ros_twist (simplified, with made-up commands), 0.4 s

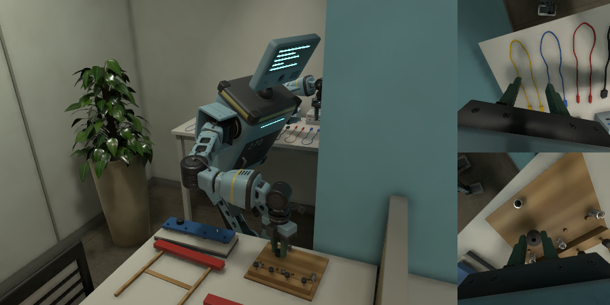R 551 -442 801, 1 0 -100, 100 -10 1, 29. L 114 522 931, -1 1 -100, -99 13 1, 50. Base. Camera 1120 -1198 1547, -67 64 -38, 71 71 -5

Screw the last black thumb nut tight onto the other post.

right_twist: {linear: {x: -0.209, y: -0.048, z: 0.036}, angular: {x: -0.01, y: 0.00, z: 1.75}}
right_gripper: {position: 0.017}
left_twist: {linear: {x: 0.000, y: 0.000, z: 0.000}, angular: {x: 0.00, y: 0.00, z: 0.00}}
left_gripper: {position: 0.050}
cmd_vel: {linear: {x: 0.000, y: 0.000}, angular: {z: 0.000}}
